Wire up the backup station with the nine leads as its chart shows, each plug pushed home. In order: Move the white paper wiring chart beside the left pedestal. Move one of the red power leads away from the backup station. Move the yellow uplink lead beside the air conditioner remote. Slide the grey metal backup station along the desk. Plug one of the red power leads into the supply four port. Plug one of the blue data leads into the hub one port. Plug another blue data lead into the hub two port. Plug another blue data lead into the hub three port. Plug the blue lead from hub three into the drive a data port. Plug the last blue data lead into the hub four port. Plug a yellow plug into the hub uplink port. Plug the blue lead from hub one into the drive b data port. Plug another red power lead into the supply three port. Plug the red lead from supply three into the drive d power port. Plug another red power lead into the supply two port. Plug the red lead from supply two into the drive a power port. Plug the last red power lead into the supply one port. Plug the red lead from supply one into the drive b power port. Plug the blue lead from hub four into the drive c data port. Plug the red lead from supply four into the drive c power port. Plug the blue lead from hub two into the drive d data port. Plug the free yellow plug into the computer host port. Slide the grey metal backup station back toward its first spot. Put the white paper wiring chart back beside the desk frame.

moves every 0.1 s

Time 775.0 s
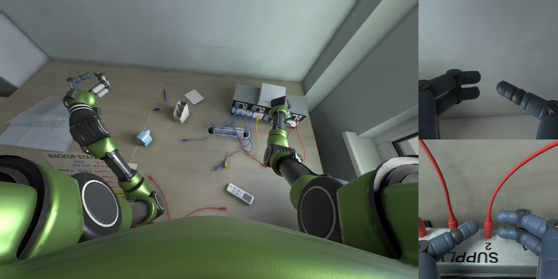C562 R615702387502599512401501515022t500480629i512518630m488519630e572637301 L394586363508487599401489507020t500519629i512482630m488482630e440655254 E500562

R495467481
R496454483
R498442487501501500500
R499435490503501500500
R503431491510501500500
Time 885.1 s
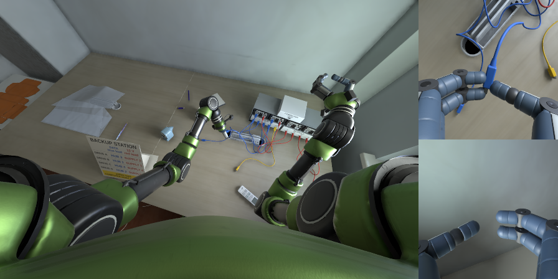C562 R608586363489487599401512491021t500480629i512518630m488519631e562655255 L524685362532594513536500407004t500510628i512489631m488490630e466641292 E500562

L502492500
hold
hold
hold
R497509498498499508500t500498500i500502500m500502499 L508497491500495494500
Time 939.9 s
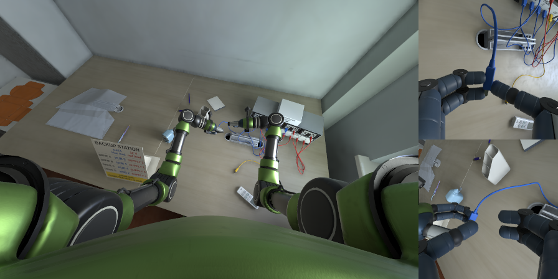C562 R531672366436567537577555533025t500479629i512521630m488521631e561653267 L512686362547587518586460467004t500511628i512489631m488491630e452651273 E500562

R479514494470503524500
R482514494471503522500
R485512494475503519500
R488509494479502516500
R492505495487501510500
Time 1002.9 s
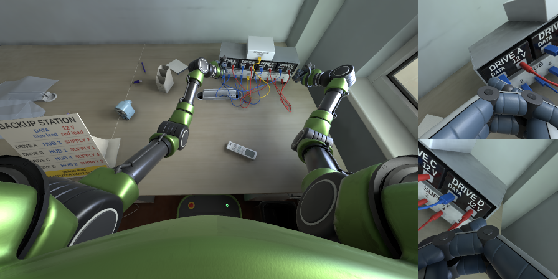C562 R626627430496526597574435521000t500489635i512451577m488451577e596619309 L516627445529523593574556463000t500509638i512549579m488547577e465619317 E500562

Lt500498503
Lt500499503i500497516m500498516
Lt500500504i500497516m500498516
Lt500501504i500497516m500498516
Li500497516m500498516
Lt500498501m500498515
Lt500497501i500497515m500498515
Li500497515m500498515
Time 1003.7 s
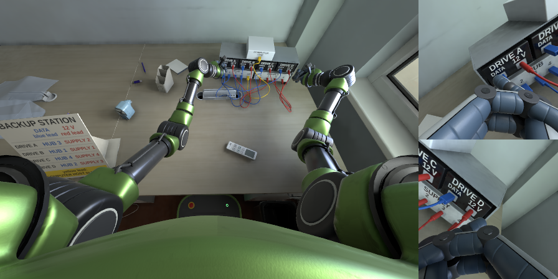C562 R626627430496526597574435521000t500489635i512451577m488451577e596619309 L516627445529523593574556463000t500516646i512546579m488544577e465619317 E500562

Li500497515m500498515
Li500497515m500498515
Li500497515m500498515
R499496499 L499496499i500497515m500498515
R499482499 L499482499m500498515
R499465499 L499465499i500497515m500498515
R499454498 L499454498
R498453498 L499454498m500498515
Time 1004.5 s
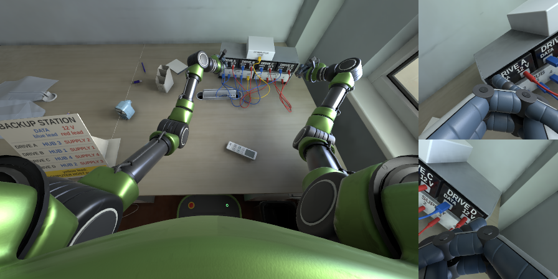C562 R626620430496526597574435520000t500489635i512451577m488451577e597617310 L516620445529522593574556463000t500514646i512544579m488543577e465617318 E500562

R498467499 L499468499i500497515
R499484499 L499484499
Lm500498515
R499498499
hold
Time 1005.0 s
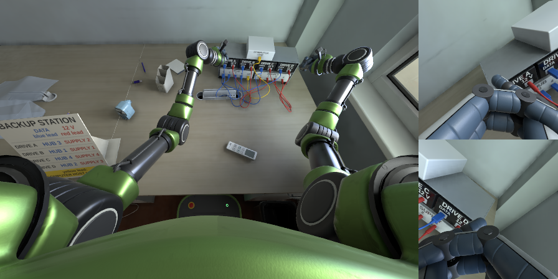C562 R626610430496526597574436521000t500489635i512451577m488451577e598614312 L516610445529523593574556463000t500513646i512544579m488543577e466615320 E500562

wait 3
Lt500509500i500494506m500495508
Lt500514501i500497515m500498515
Lt500525505i500497515m500498515
Lt500525505i500497515m500498515
Lt500526503i500497515m500498515
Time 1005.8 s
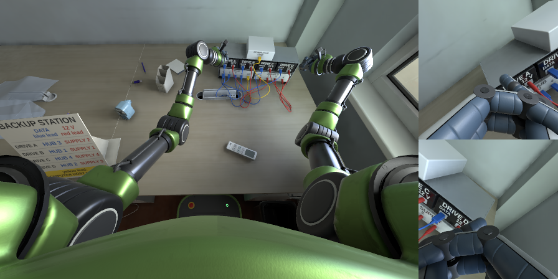C562 R626610430496526597574435520000t500489635i512451577m488451577e598614312 L516610445529523593574556463000t500525650i512545577m488544575e466615320 E500562

Lt500526501i500497515m500498515
Lt500527500i500497515m500498515
Lt500527498i500497515m500498515
Lt500527496i500497515m500498515
Lt500527495i500498515m500498515
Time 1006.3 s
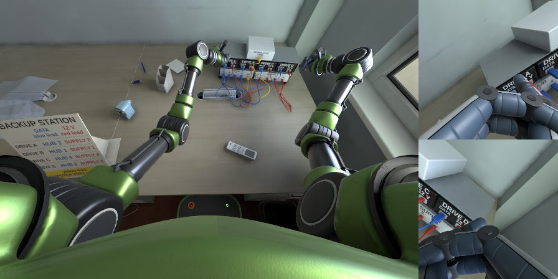C562 R626610430496526597574435521000t500489635i512451577m488451577e598614312 L516610445529523593574556463000t500549653i512547575m488546573e466615320 E500562

Lt500526494m500498515
Lt500526492i500498515m500498515
Lt500526490m500498515
Lt500525489i500498515m500498515
Lt500525488i500498515m500498515
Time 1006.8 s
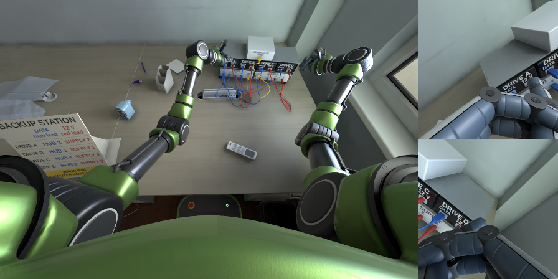C562 R626610430496526597574435520000t500489635i512451577m488451577e598614312 L516610445529523593574556463004t500570648i512549573m488548572e466615320 E500562

Lt500524487i500498515m500498515
Lt500524486i500498515m500498515
Lt500521487m500499515
Lt500519487i500498515
Lt500516488
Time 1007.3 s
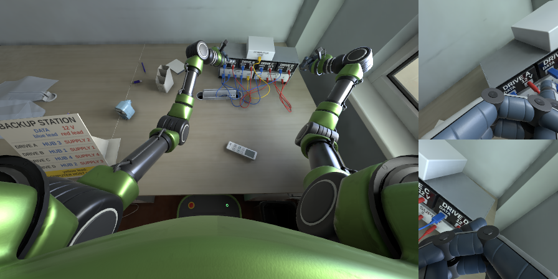C562 R626610430496526597574435520000t500489635i512451577m488451577e598614312 L516610445529523593574556463016t500584642i512552571m488550570e466615320 E500562

Lt500516488i500498515m500499515
Lt500519486i500498516
Lt500520485i500499516m500499516
Lm500499515
hold
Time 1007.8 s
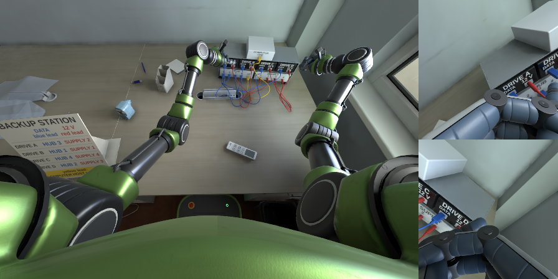C562 R626610430496526597574435520000t500489635i512451577m488451577e598614312 L516610445529523593574556463023t500593636i512553570m488552568e466615320 E500562

Li500499516
Rt500488502 Lm500499515
Li500499516
hold
Li500499516
hold
hold
Lm500499516
hold
Li500499516
hold
hold
Lt500510491
hold
Li500499516m500499516
Li500499516m500499516
Li500495505m500496506
Li500499516m500499516
Li500499516m500499516
hold
hold
Lm500499516
hold
hold
hold
Li500499516
hold
hold
hold
hold
Rt500488502
hold
hold
hold
hold
hold
Rm500552575
hold
hold
hold
hold
hold
hold
hold
hold
hold
hold
Ri500552575
hold
hold
hold
Li500495505m500495505
hold
Rm500552575
hold
hold
hold
Ri500552575
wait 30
Lt500507494i500497509m500497509
Lt500482510i500497524m500498524
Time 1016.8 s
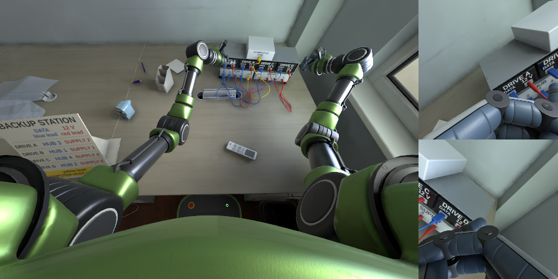C562 R626610430496526597574435520000t500489635i512450579m488450579e598614312 L516610445529522593574556463021t500591637i512554568m488552566e466615320 E500562

Lt500445519i500479563m500481564
Lt500412512i500451583m500453585
Lt500396486i500445578m500440582
Lt500413475i500446563m500438566
Lt500442472i500455531m500449531
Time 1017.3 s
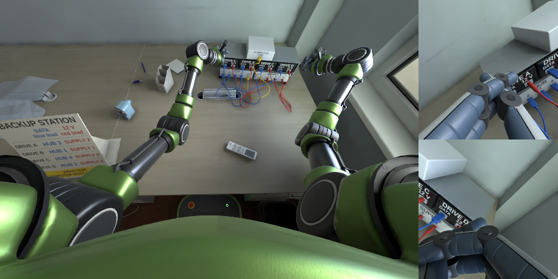C562 R626610430496526597574435521000t500489635i512450579m488450579e598614312 L516610445529522593574556463000t500485646i512523642m488520646e466615320 E500562

Lt500465479i500475514m500481509
Lt500488491i500519481m500522478
Lt500501497i500532421m500533418
Rm500552574 Lt500511500i500497385m500495384
Lt500515501i500478395m500475395
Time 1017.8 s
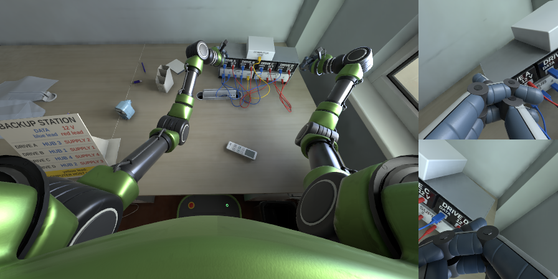C562 R626610430496526597574435520000t500489635i512450579m488450579e598614312 L516610445529523593574556463000t500487644i512542589m488543588e466615320 E500562

Lt500513502i500469420m500463421
Lt500512502i500469446m500464443
Lt500514504i500471454m500467454
Lt500515504i500471454
Lt500517505i500471455m500468455
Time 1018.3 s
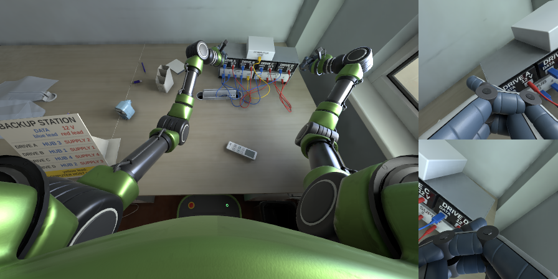C562 R626610430496526597574435520000t500489635i512450579m488450579e598614312 L516610445529523593574556463000t500480635i512537571m488537568e466615320 E500562

Ri500552574 Lt500517505m500468456
Lt500518506i500471456
Lt500521507
Lt500523509m500467457
Lt500525510
Li500470457
Lt500530514
Lt500530515
Lm500467458
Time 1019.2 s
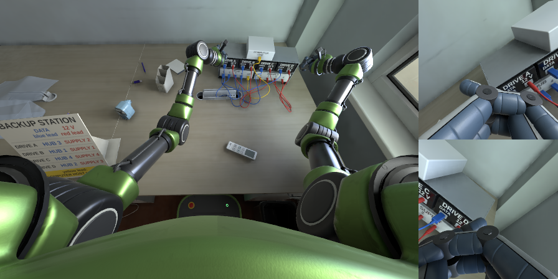C562 R626610430496526597574435520000t500489635i512450579m488450579e598614312 L516610445529523593574556463000t500475626i512537570m488536567e466615320 E500562

Li500470458
hold
hold
hold
hold
hold
Lm500467459
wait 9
Li500470459
hold
hold
hold
hold
hold
Lt500525513
Lt500531515i500483468m500482466
Lt500550520i500501501m500502498
Lt500573521i500490552m500496547
Lt500595514i500441584m500450582
Lt500590505i500386573m500385573
hold
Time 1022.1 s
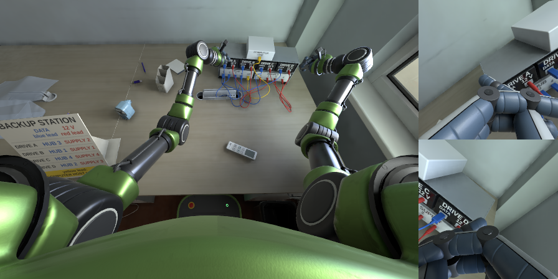C562 R626610430496526597574435520000t500489635i512450579m488450579e598614312 L516610445529523593574556463000t500499645i512556595m488556591e466615320 E500562

Li500375556m500378560
Li500372548m500374555
Li500382532m500371554
Lt500556491i500395519m500387522
Lt500556494i500400518
